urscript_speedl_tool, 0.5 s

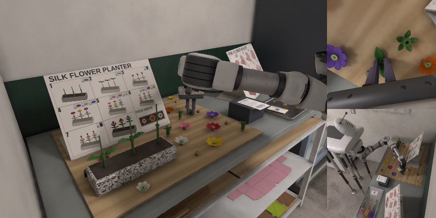R 114 418 919, 0 100 0, -100 0 1, 14. Base. Camera 443, -1 40 92, 100 4 0

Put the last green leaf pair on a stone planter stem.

speedl(in_tool([0.039, 0.018, -0.069, 0.00, 0.00, 0.10]), a=5)
rq_move(229)
set_base([0.000, 0.000, 0.000])
